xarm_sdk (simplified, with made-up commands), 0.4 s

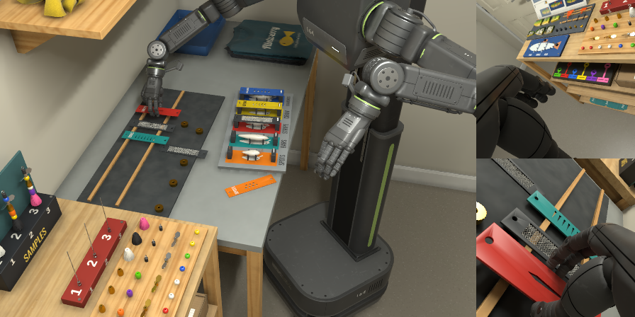R 490 -422 863, 1 2 -100, 69 72 2, 34, tips 13 15 105, 20 61 105, 5 61 106, -9 36 47, -18 35 43. L 382 389 1206, 0 0 -100, -99 -17 0, 81, tips 13 10 103, 18 -89 104, 3 -90 105, -11 -90 102, -24 -88 86. Base. Camera 958 1016 1963, -35 -65 -67, -87 49 -2
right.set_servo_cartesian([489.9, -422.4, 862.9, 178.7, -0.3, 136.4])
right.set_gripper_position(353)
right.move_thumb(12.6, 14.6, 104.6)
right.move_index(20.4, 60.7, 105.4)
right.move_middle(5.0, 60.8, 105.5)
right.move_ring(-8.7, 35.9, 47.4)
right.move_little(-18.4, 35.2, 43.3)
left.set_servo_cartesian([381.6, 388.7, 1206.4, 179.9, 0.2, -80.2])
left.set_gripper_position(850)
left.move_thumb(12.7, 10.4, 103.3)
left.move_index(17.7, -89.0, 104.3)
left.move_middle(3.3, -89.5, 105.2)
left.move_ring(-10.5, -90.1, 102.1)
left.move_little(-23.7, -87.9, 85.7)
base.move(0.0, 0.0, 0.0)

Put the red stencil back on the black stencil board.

right.set_servo_cartesian([488.8, -421.7, 843.7, 179.1, 0.2, 136.3])
right.set_gripper_position(196)
right.move_thumb(13.5, 27.6, 102.6)
right.move_index(19.7, 54.1, 104.2)
right.move_middle(4.5, 54.2, 103.2)
right.move_ring(-8.8, 36.1, 47.2)
right.move_little(-18.1, 35.2, 43.2)
left.set_servo_cartesian([380.7, 388.9, 1206.6, 180.0, 0.2, -80.2])
base.move(0.1, 0.3, 0.0)
